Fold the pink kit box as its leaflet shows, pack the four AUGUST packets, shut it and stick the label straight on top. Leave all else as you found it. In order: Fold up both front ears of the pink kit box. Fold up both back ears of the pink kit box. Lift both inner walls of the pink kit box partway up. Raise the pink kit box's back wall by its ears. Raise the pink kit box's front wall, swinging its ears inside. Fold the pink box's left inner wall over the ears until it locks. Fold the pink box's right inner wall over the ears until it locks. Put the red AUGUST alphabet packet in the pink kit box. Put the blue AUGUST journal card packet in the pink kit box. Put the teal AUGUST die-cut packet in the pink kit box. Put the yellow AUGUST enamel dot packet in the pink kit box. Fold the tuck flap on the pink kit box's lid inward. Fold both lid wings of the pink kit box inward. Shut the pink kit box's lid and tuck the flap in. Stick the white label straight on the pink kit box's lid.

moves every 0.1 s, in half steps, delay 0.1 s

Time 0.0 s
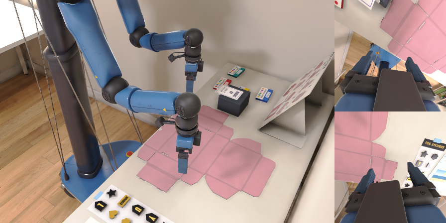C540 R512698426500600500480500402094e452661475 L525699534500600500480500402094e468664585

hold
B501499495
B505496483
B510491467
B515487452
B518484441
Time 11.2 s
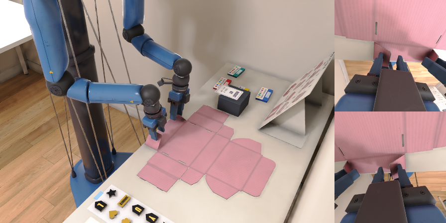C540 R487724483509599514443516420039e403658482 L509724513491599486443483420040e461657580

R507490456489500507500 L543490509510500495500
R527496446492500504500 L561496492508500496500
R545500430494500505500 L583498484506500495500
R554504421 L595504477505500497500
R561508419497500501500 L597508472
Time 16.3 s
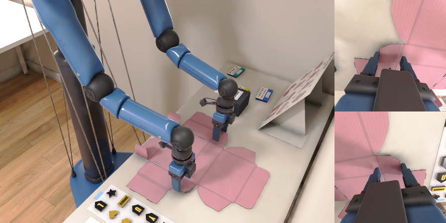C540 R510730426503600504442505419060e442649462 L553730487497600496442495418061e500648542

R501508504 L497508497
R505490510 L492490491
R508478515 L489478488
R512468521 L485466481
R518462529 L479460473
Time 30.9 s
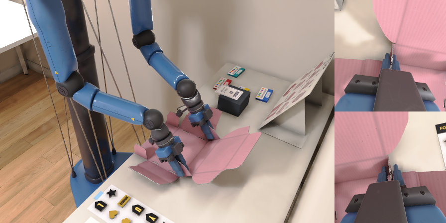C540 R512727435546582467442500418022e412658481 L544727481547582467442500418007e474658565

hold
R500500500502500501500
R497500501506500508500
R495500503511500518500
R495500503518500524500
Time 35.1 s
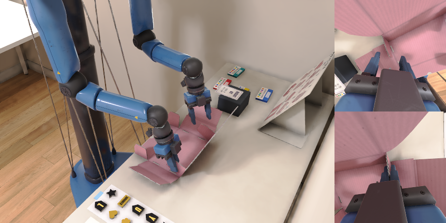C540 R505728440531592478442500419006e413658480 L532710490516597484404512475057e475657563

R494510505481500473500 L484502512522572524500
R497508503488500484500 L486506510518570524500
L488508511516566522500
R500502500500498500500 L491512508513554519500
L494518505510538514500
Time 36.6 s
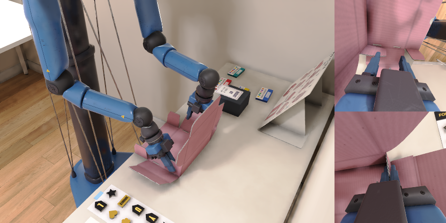C540 R503729441548581466443500418006e403658484 L527717495485598510420482557055e486654550

hold
hold
hold
hold
R500498500499500502516
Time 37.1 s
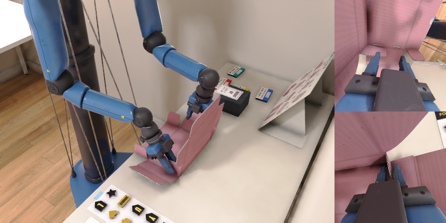C540 R503729441548581467443500418024e403658484 L527717495485598511420482557055e486654550

R492484506
R481470515498500499500
R463458526496500492500
R444454539492500487500
R431464547486502479500
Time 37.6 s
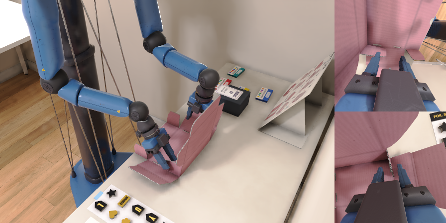C540 R499723445549580465442500418040e395657485 L527717495485598511420482557055e486654550

R426480550481502473500
R433492546480500471500
R443500541481498473500
R456506532484498476500 L502510501
R471508520489498482500
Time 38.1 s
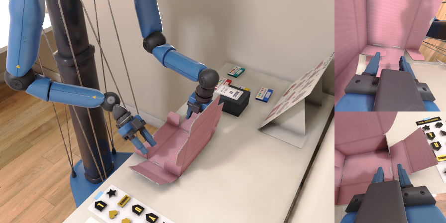C540 R480718458565560453442499419040e370649478 L527717495485598511420482557056e486654550

R486508512492500487500
R494506505
hold
hold
hold
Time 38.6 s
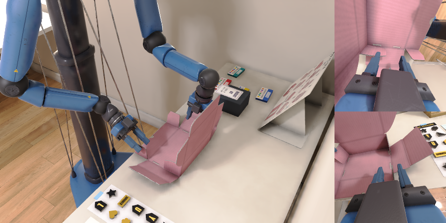C540 R475719461571550450442500418040e369648469 L527717495485598511420482557055e486654550

R503508499
R502516501
R502524501
R502530501
R502528501
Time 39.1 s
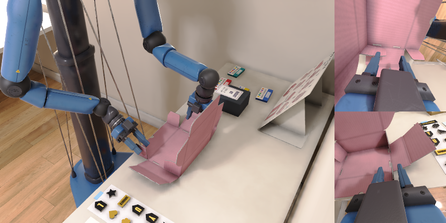C540 R475723461570550450442500419040e371649469 L527717495485598511420482557055e486654550

R502520501
R500510500
hold
hold
R503500499500502500460
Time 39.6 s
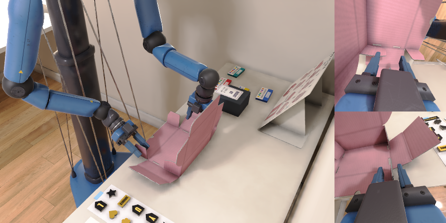C540 R475726462570550450442500418040e373650469 L527717495485598511420482557055e486654550

hold
hold
hold
hold
hold
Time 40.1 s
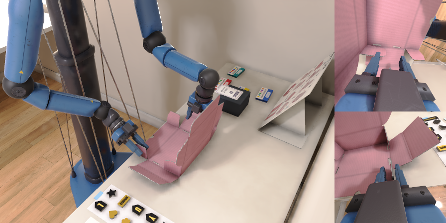C540 R475726462570550449441500419021e373650469 L527717495485598511420482557055e486654550

hold
R503502499
R503502499502500501500
R503502497506500508500
R506500495510500516500
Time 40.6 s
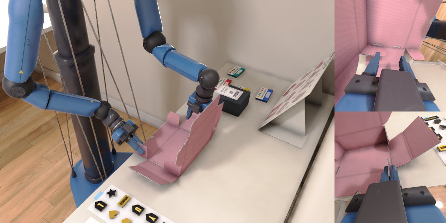C540 R475726462570551450442500419006e373650469 L527717495485598511420482557056e486654550

R506500494514500521500
R509500492519500527500
R511500491521502532500
R511498491523502532500
R513500492523500532500
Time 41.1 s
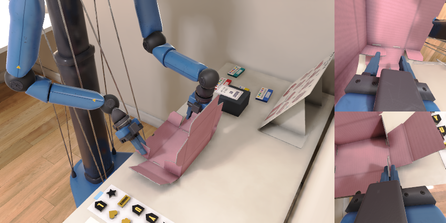C540 R477726460555573460441500419006e371650479 L527717495485598511420482557056e486654550

R513502492523500534500
R513504493523500534500
R513502493523500532500
R511504493523500532500
R511506493523500534500
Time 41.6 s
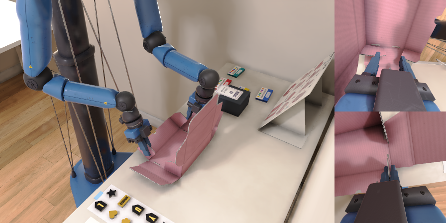C540 R480725458531592478442500419006e383654486 L527717495485598511420482557056e486654550

R511508493523500534500
R511508493523500532500
R511512493521500532500
R511514493521500532500
R508516494521502532500
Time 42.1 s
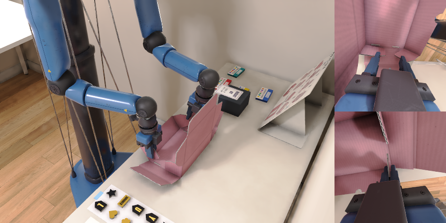C540 R483726456502600499442500418006e405658483 L527717495485598511420481557056e486654550

R508516494521502532500
R508518494521500532500
R508520494520500531500 L500508500500498500500
R505520497516502524500 L500510500496500492500
R501518498510502516500 L500514500490500486500
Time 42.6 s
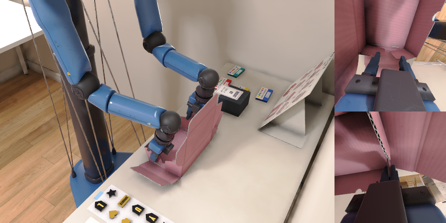C540 R485728455472594520442500418006e428655474 L527717495486599510420483557056e486654550

R500514500504500508500 L500518500486500483500
L500520500488500484500
R497512501 L500518500495500490500
hold
hold
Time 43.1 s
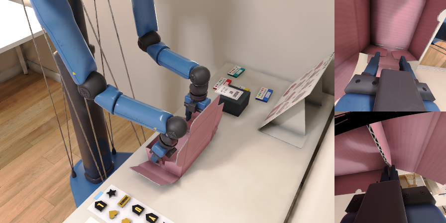C540 R485728455467591524442500419006e434653471 L527718494498600502419498559056e480656557

R497510501499500497517 L499518504
hold
hold
hold
hold
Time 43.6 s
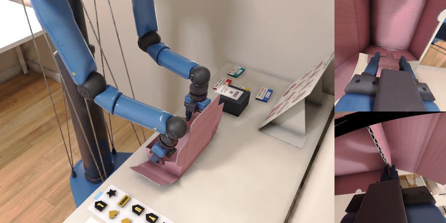C540 R485729455467591524442501419013e434653471 L527718494498600502419498559056e480656557

R503504499
R505502497496500499511
R511502493492500491500
R518500489487500481500
R521500486482500476500
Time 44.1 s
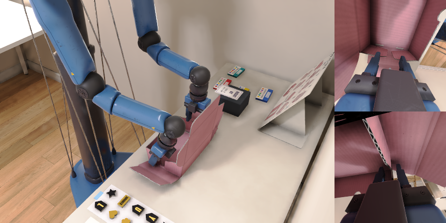C540 R486730454472594520442500419034e432654472 L528718494499600501419498559056e480656557

R524500482481500473500
R527500481481500473500
R527498481479500473500
R524496482481500473500
R519498485486500479466
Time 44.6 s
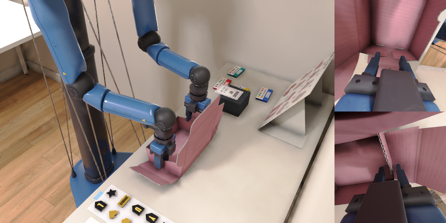C540 R492729449497600502442500419034e422656476 L528718494499600501419498559056e480656557

R513504493492500487500
R505508497
R501506498500500500500
hold
hold
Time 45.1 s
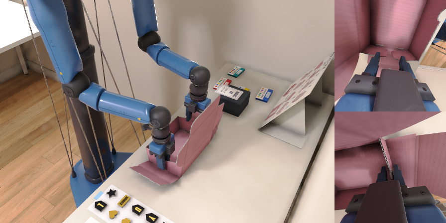C540 R494730448505600497442500419015e418657478 L528718494499600501419498559056e480656557

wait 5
R504502501
hold
hold
hold
R502506501
R502512501
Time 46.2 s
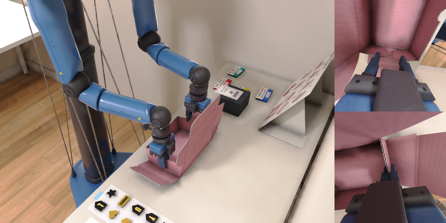C540 R494730448505600497442500419006e418657478 L528718494499600501419498559056e480656557

R503518499
R501526498 L497516503
R501532498 L497504503500498500500
R499534497 L498488506500496500496
R498528499 L507472513498484499500
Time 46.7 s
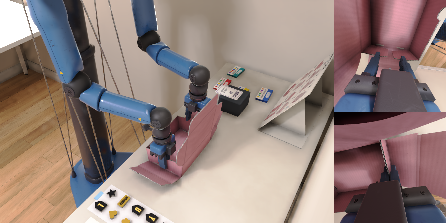C540 R495732448505600496442500419007e419657478 L527718495499600501419498558057e480656557

L517460520496470499500
L527470534496452499500
L535484542494438498500
L539494548494432498500
L541498550494428498500
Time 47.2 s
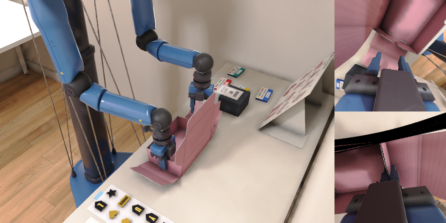C540 R495732448505600497442500419006e419657478 L533710504500600496402501521051e478657562

L541500550494428498500
L539502550494428498500
L541506550494428498500
L541510550494428498500
L539510548494432498500
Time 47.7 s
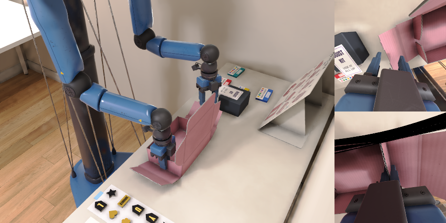C540 R495732448505600497442500419006e419657478 L544711518506600492412501453051e475658567

L534508544494438498500
L527508534497452497500
L518506522499468497500
L510504509500484500500
L506502502500496500500
